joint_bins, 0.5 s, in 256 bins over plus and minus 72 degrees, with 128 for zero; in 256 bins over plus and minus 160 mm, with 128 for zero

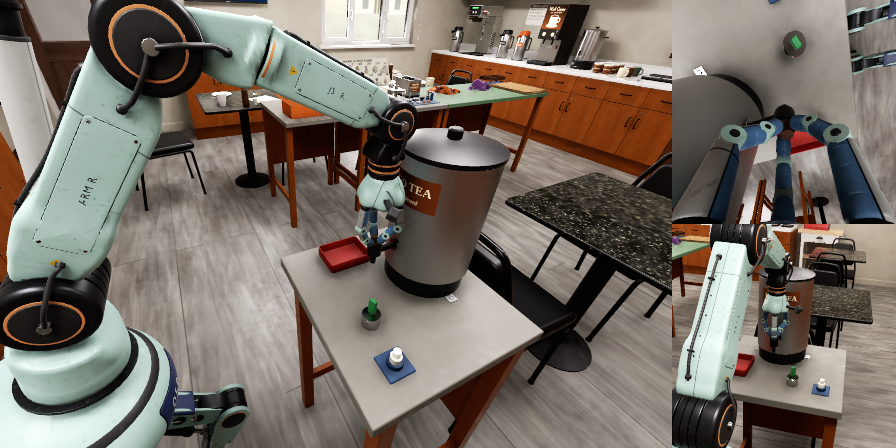R joints -3 17 88 -1 64 -131, 501 24 965, 1 0 -100, -70 71 -1, 14, tips 0 -10 146, 15 8 148, -16 8 148. Torso joints 174. Camera 211 -436 1365, 32 76 -57, 93 -37 3

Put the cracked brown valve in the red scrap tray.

120 119 130 127 128 148 0 128 128 128 128 128 128 128 128 128 128
